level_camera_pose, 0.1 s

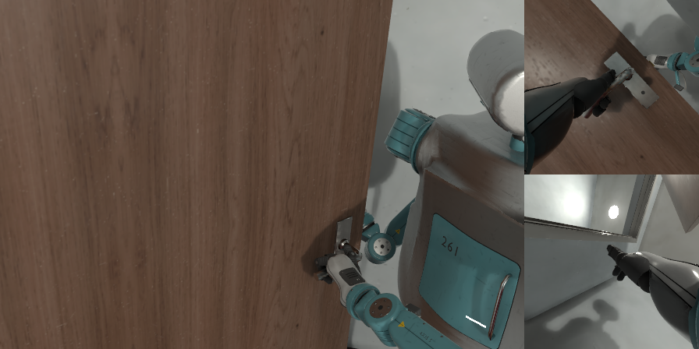R 173 798 1455, -44 -6 90, -40 -88 -25, 0, tips 64 96 80, 23 80 105, 5 84 111. L 158 811 1065, -31 74 59, 35 67 -65, 0, tips 64 -96 78, 22 -53 84, 5 -49 82. Camera 1790, 2 47 88, 100 -4 0
R543699614456494590460412475000t500500500i500500500m500500500 L540703516469574559535567435000t500500500i500500500m500500500

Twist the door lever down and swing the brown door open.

L540702515469574559535567434000t500500502i501477520m500466529
